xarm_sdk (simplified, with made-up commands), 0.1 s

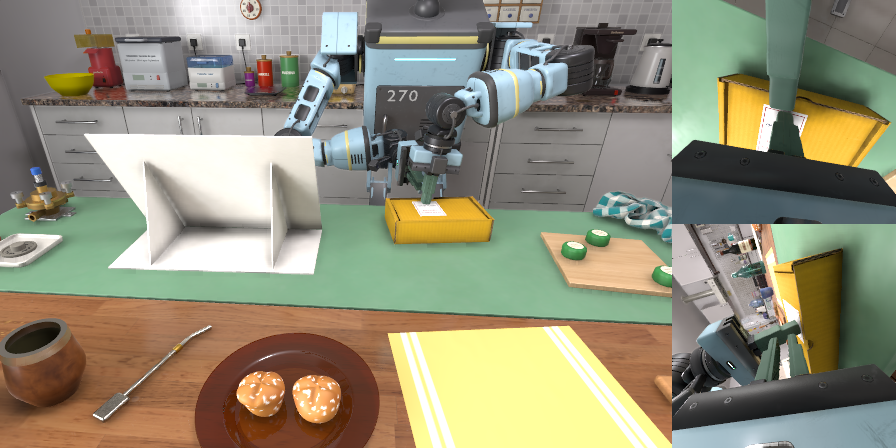R 446 -26 91, 95 24 -20, -20 -1 -98, 13. L 494 -13 67, 2 -11 -99, -11 99 -11, 0. Base. Camera 1402 -170 442, -89 -6 -44, -7 100 0
right.set_servo_cartesian([446.4, -26.0, 91.0, -101.6, 2.0, -76.4])
right.set_gripper_position(100)
left.set_servo_cartesian([493.9, -12.9, 67.3, -173.8, 0.4, -173.6])
left.set_gripper_position(0)
base.move(0.0, 0.0, 0.0)

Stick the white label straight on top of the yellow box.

right.set_servo_cartesian([446.5, -25.9, 91.0, -101.6, 2.0, -76.4])
left.set_servo_cartesian([494.0, -13.1, 64.8, -173.7, 0.4, -173.6])
left.set_gripper_position(11)
base.move(0.0, 0.1, 0.0)
